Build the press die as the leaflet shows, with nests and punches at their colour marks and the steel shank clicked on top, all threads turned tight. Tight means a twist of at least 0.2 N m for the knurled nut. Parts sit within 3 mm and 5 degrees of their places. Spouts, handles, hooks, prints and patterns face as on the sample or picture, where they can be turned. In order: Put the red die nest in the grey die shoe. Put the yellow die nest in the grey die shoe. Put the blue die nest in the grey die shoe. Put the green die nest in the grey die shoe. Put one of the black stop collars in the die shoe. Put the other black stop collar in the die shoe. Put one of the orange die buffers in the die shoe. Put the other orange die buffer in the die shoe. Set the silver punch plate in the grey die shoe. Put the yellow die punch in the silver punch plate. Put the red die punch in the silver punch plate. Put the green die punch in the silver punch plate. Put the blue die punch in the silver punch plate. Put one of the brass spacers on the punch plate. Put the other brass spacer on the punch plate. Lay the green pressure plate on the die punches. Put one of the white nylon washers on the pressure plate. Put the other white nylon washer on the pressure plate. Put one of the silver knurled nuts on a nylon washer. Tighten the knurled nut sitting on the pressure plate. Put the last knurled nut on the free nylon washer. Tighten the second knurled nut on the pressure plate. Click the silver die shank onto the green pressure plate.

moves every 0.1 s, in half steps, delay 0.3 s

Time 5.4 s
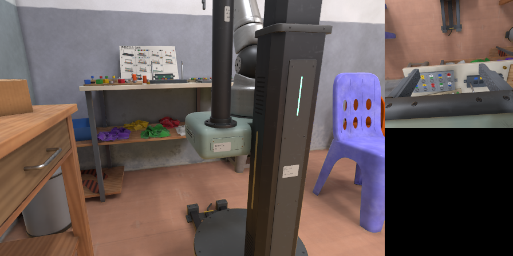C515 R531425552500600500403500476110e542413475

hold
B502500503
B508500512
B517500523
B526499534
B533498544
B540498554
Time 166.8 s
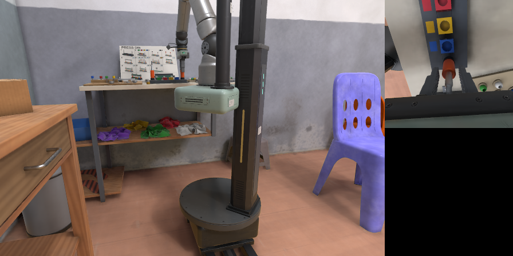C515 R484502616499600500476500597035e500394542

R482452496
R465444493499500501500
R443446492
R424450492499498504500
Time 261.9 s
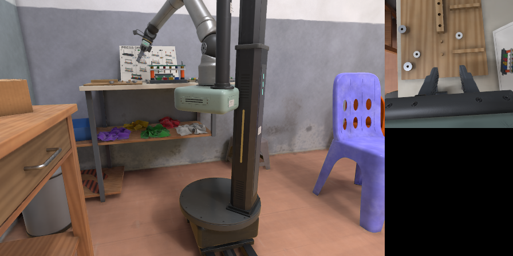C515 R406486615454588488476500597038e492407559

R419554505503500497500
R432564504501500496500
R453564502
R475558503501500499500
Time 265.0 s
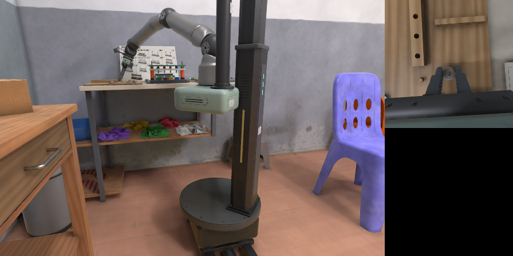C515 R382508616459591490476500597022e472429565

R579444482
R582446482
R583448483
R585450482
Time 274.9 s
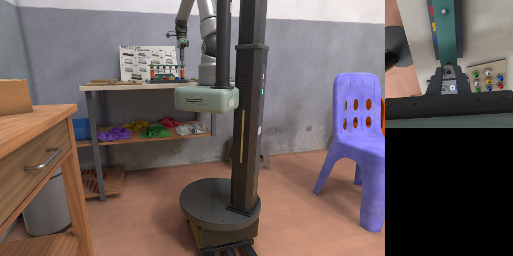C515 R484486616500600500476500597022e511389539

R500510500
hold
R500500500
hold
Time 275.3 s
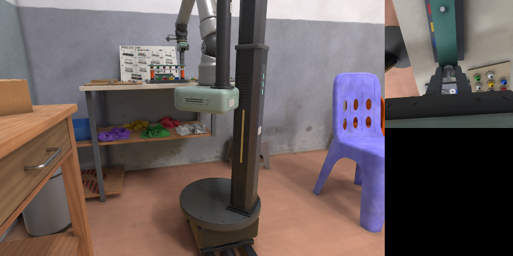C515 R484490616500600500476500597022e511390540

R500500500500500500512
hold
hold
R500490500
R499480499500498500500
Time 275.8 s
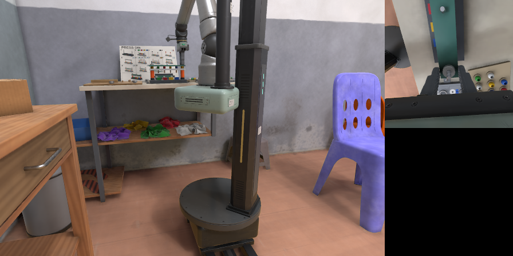C515 R484490616500600500476500597034e511390540

R484468490500492500500
R464464482500486500500
R439470468500480500500
R419480457500476500509
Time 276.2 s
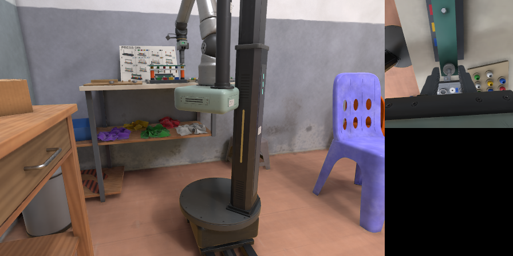C515 R482486615500600500474500596034e511389538

R410490452499474499500
R408498452500474500500
R409502453500474500500
R409502450500472500500
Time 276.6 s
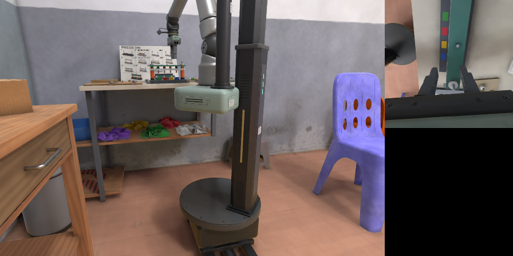C515 R466481607500600500457500590043e508388534

R408502452500472500500
R408504452499474501500e473512507
R408510452499474501500e469514512
R412516453500474500500e463516512
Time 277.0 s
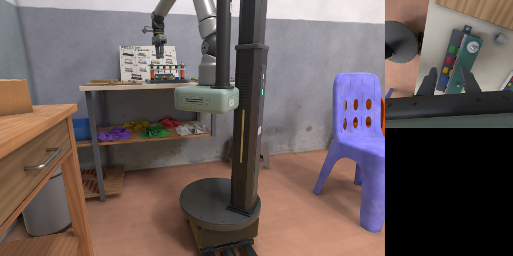C515 R445481596500600500439500579043e502389533

R415532453500472500500
R423550458500472500500
R437566467500474500500
R452578475499474501500
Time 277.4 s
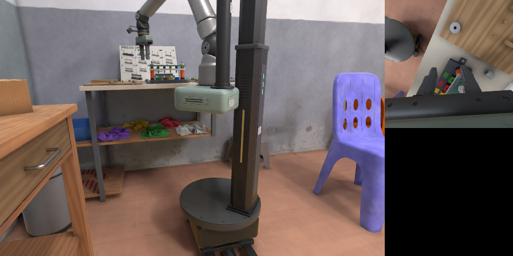C515 R425485585501600500424501565043e493393536

R472576486499478501500
R486566492500482500500
R496546496501488501500
R500528500501494501500
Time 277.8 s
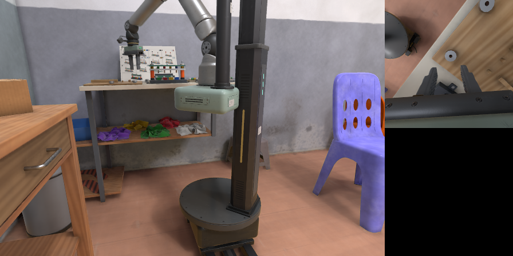C515 R414502579501600499413501549043e484400541

R501512501500496500500
hold
hold
hold
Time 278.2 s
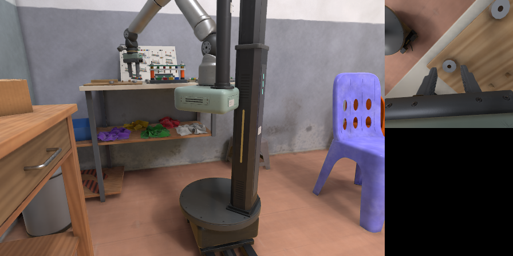C515 R414509579501600500410501543043e481403543

R500506500
R500514500500502500500
R500524500
R500528500
R500524500
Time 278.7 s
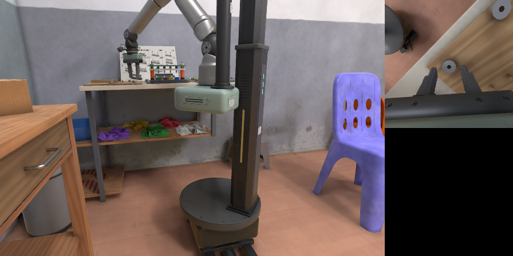C515 R414510579501600500410501543043e481403543

R499518499
hold
R500502500
R500500500501500501460
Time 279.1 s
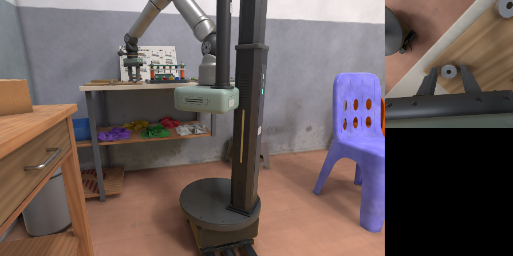C515 R413515579501600500410501543043e479405545

R500500500501500501460
R500500500500500500469
hold
hold
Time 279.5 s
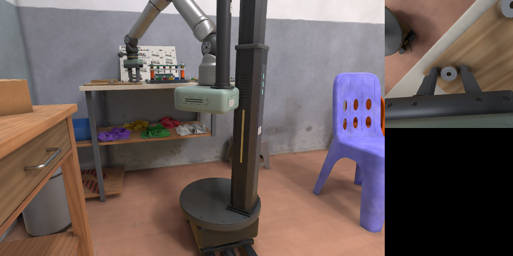C515 R413516579500600500410500543027e479405544

hold
R500488500
R500476500500498500500
R504456507500494500500
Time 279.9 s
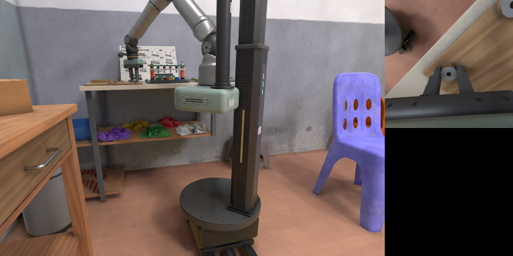C515 R413516579500600500410500543027e479405544

R511438514500488500500
R524424527500484500500
R536418541500482500500e547476501
R543418550499482499500
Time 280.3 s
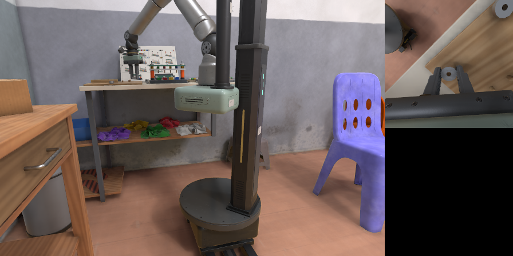C515 R415506580500600500408500539027e483402543

R550424557499482499500
R552432559500482500500
R554438562500482500500
R549456556500484500500
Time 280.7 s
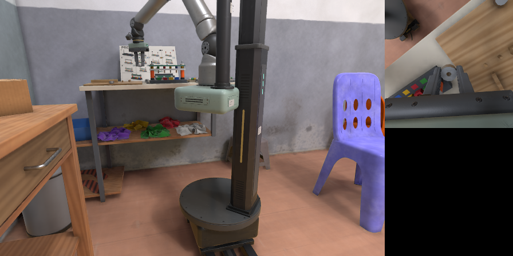C515 R424489591500600500403500525027e493397543

R540478548501486499500
R524500529501492499500
R510516510499490499500
R501514501499456499500
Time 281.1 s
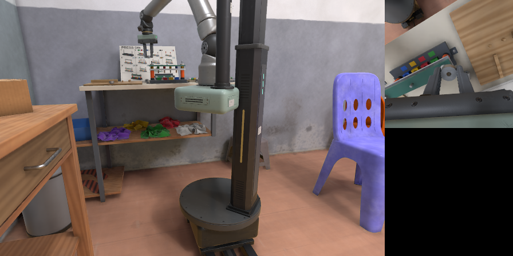C515 R435479603500600500401500513027e499395544

R500504500500418500500
R500500500500404500500e519502515
R500500500500402500500
R500500500500402500500
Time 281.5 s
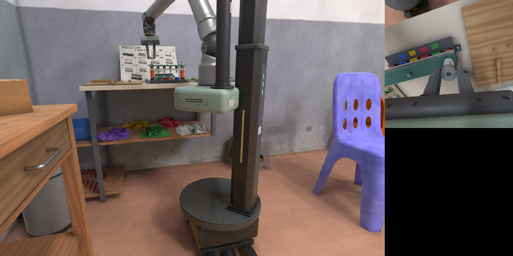C515 R436481605501600500402501479027e500396546

R499500499500400500500
R500500500499400499500
R500500500500402497500e517508520
R500498500500402500500
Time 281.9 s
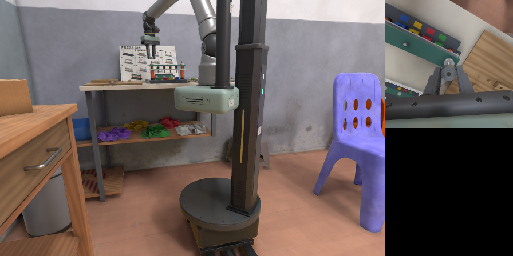C515 R436481605500600501445501417027e503397550

R500500500500402500500
R499500501500402500500
R497500500500400500500
R500500500500400500500
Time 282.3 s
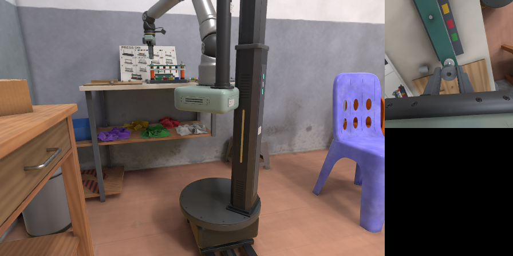C515 R436481605500600501517501402027e507398554

R501500499499400499500e520514525
R500500500499402499500
R499500501500402500500
R499500499500402500500
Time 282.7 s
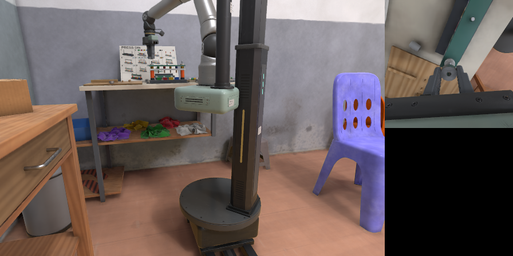C515 R436481605500600501581500442027e511401558

R501500499500400500500e520520528
R500500500500400500500
R500500500500408500500
R500500500500444500500
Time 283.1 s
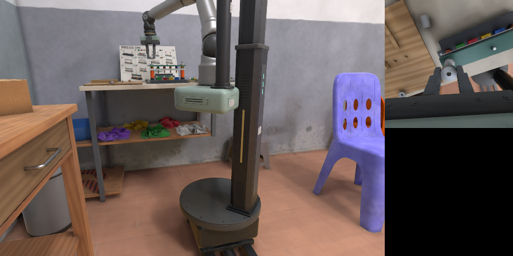C515 R436481605500600501599500515027e515405564

hold
R500500500500498500500
hold
hold
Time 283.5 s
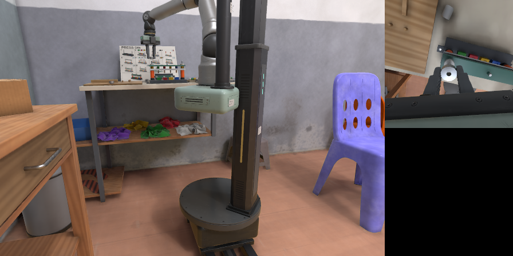C515 R436481605499600501583500556027e517407567

R500506500499500499500
R501512499
R501514499
R500512500
R500512500
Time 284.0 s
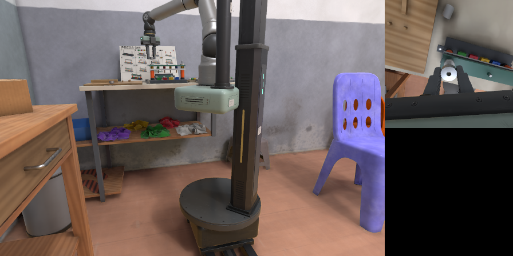C515 R436482605500600500583500556027e517408568

R500512500
R500512500
R500510500
R500508500
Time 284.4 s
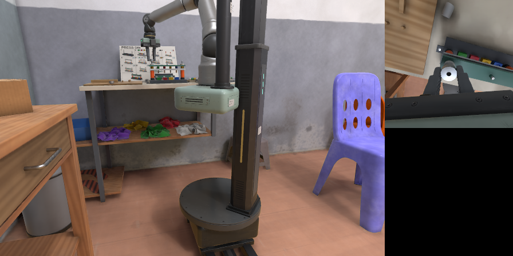C515 R436485605500600500583500556027e517408568

R500508500
hold
hold
R500504500500544500500
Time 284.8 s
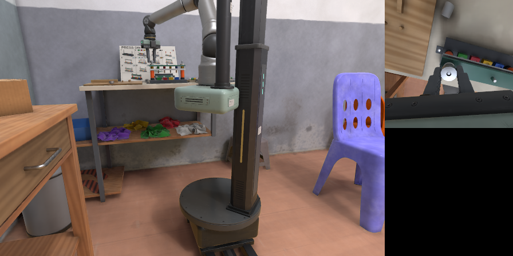C515 R436487605500600500583500556027e517409569

R500504500500588500500
R500504500500602500500e483482478
R500504500500604500500
R500504500500604500500
R500504500500602500500
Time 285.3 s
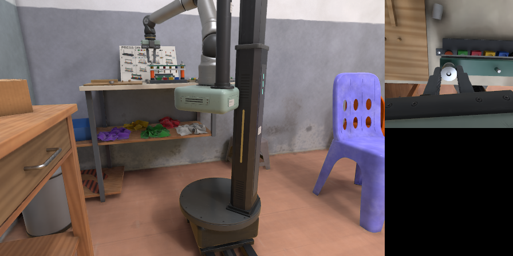C515 R436487605500600500599500517027e514406565

R500504500501604499500
R500504500501604499500
R500504500501604501500e484490482
R500504500501604499500
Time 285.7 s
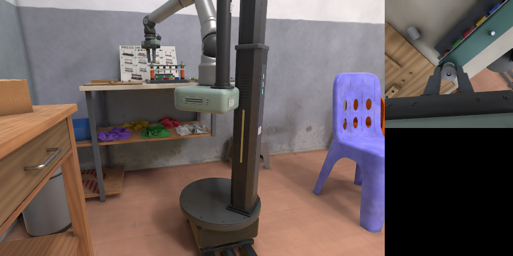C515 R436487605500600500581500442027e510402559

R500504500501604499500
R500502500503604500500
R500502500501602499500
R500502500501604499500
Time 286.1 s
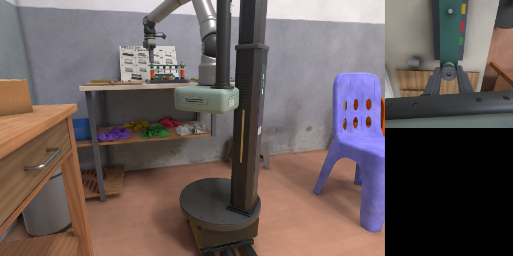C515 R436487605500600500515500401027e506400555

R500502500501604499500
R500502500501604499500e486496486
R500502500501602499500
R500502500501602499500
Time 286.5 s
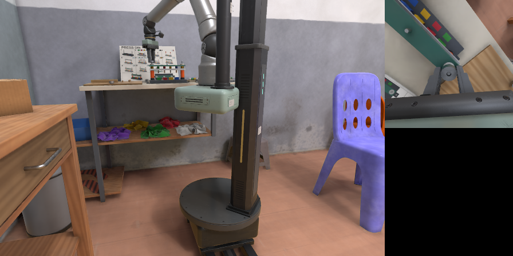C515 R436487605500600500440500420027e501398550

R500502500501602499500
R500502500501602499500
R500502500501602499500
R500502500501602499500
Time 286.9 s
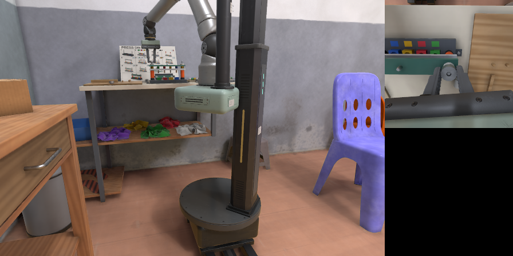C515 R436487605500600499401500487027e498397547

R500502500501602499500e487498490
R500502500501602499500
R500500500501602499500
R500500500501602499500
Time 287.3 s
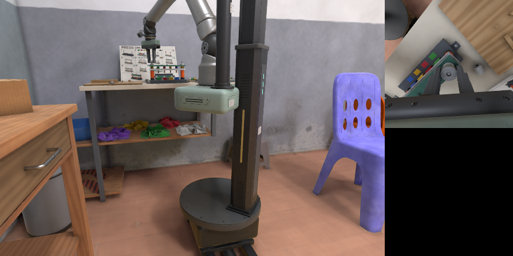C515 R436487605500600499421500561027e495396544

R500500500500602500500
R500500500500602500500
R500500500501602499500
R500500500500598500500
